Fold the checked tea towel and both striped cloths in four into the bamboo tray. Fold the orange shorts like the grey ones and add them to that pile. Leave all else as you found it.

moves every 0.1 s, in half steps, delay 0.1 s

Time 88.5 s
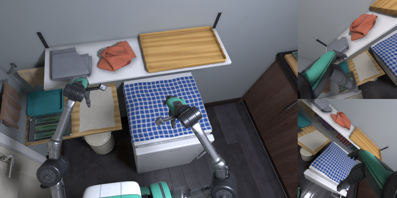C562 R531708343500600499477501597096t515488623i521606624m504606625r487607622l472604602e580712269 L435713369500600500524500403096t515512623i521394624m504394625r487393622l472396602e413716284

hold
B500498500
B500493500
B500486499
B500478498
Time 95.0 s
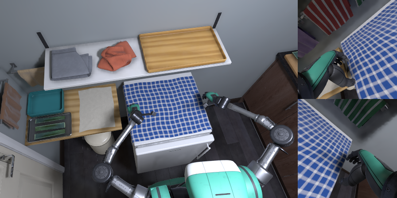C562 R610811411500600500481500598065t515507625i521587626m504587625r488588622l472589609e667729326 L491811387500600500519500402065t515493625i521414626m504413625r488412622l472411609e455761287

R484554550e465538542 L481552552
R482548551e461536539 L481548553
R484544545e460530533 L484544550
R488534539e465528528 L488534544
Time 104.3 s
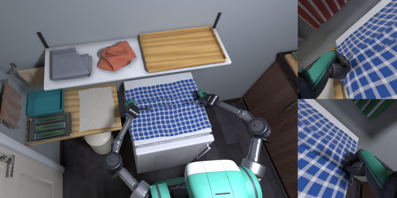C562 R605833427500600500481500598000t513551622i522549625m503548625r488547621l473549609e652745341 L485832405500600500519500402000t518449619i521440626m504450623r488450622l472449609e465771301

R502466490 L502466490
R503464492t507534478 L502466490
R500466491t502492502i499501500m501502500r500504500l500504500 L503466492
R501470493499500498500t501492502i500502501m501503501 L501468493
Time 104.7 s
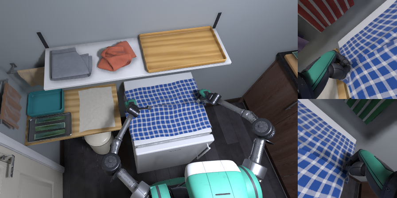C562 R606826425500600500481500598000t513551622i522549625m503548625r488547621l473549609e655742338 L486826403500600500519500402000t518449619i521440626m504450623r488451622l472449609e463768299

R501474493t500495500m500502500 L502474495
R502480495t500502498i500495499m499500500 L502482495
R501486497t500498499i500497499m499501500 L501486497
Rt500497500m500502501
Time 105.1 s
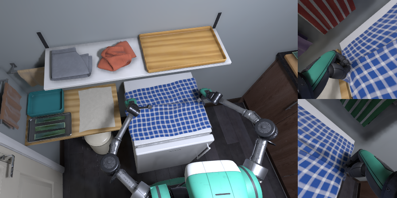C562 R606821424500600500481500598000t514548622i523552626m503549625r488551621l473553609e656739337 L486821402500600500519500402000t518449619i521440626m504450623r488451622l472449609e462766298

Rt500498500m500502501
Ri500499500
Rt499499500
hold
Rm499502501
Rt499498500 L501500497
hold
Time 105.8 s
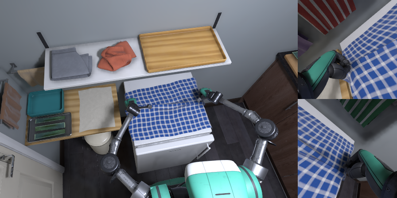C562 R606820424500600500481500598000t514547621i523551626m503549625r488551621l473553609e656738337 L486820402500600500519500402000t518449619i521440626m504450623r488451622l472449609e462766298

hold
hold
Rt499494501i501504501m499506502r499504501l499504501
Rt499476504i503520503m498521504r498521504l497516503
Rt500457503i503540502m497539503r499538502l498535500
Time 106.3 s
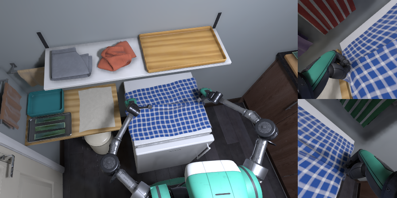C562 R606820424500600500481500598000t513543622i524552626m502553627r487553622l472555610e656738337 L486820402500600500519500402000t518449619i521440626m504450623r488451622l472449609e462766298

Rt501456500i501545499m499536500r500538499l500534497
Rt501471498i499528498m502523497r502524497l502523495
Ri497517497m501511497r501510498l503510497
Rt502497500i497510498m502507498r501505499l501507497
